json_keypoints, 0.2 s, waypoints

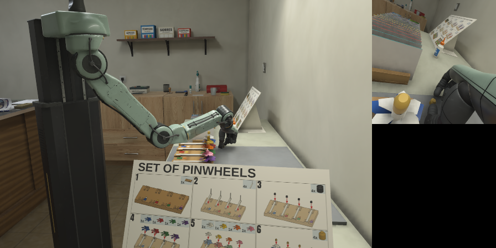R 198 691 14, -21 3 -98, -17 98 7, 10, tips 22 36 129, 24 77 130, 8 53 89, -13 49 79. Base. Camera 1105 -573 498, -67 71 -22, 73 68 -2
{"arm": {"points": [223.3, 686.9, 131.5, 200.3, 675.8, 13.3, 195.1, 705.5, 15.4], "thumb": [22.3, 35.6, 128.8], "index": [23.5, 77.0, 130.5], "middle": [8.1, 52.9, 89.3], "ring": [-13.3, 48.5, 79.4]}, "base": [0.0, 0.0, 0.000]}

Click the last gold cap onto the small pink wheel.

{"arm": {"points": [222.0, 686.4, 128.3, 198.6, 677.9, 10.3, 194.3, 702.5, 12.0], "thumb": [22.3, 39.6, 128.8], "index": [24.5, 72.0, 130.5], "middle": [8.1, 51.8, 89.6], "ring": [-13.3, 48.5, 80.4]}, "base": [0.2, 0.0, 0.000]}
